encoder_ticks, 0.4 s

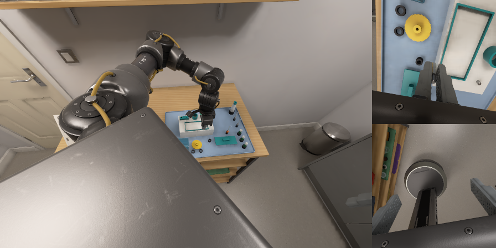R joints 125 33 -105 130 -74 25 -173, 408 -206 393, 0 0 -100, 0 -100 0, 110. L joints 83 49 -106 114 -72 -12 120, 436 331 132, 0 0 -100, 54 84 0, 9. Torso joints 897. Base. Head 52 54. Camera 96 57 734, 37 46 -81, 78 -62 0
3468,2419,849,3531,1207,2328,85,110,2997,2608,837,3340,1229,1906,3415,9,897,0,0,2048,2634,2661

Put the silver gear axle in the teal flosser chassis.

3468,2419,849,3532,1207,2329,84,110,3000,2784,822,3358,1255,1909,3259,5,897,0,0,2048,2633,2661
